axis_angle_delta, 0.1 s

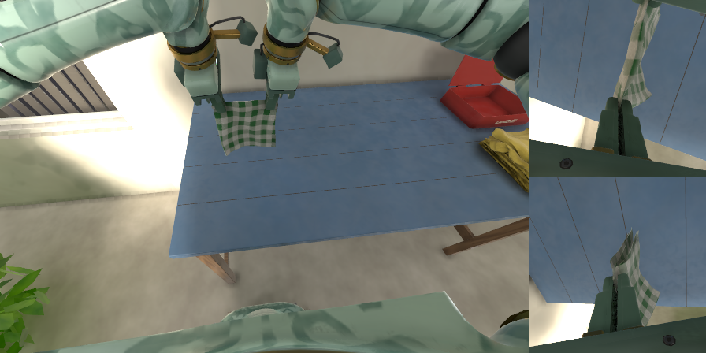R 542 -67 256, 29 10 -95, -96 0 -29, 3. L 544 44 256, 30 -11 -95, -95 1 -30, 3. Base. Head -7 54. Camera 160 -9 509, 58 -7 -81, -12 -99 0

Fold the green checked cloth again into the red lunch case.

right position: 0.0 -0.1 -0.1; gripper: 0.0
left position: 0.0 0.0 0.0; gripper: 0.0
base: 0.0 0.0 0.0
head: 0.1 -0.2
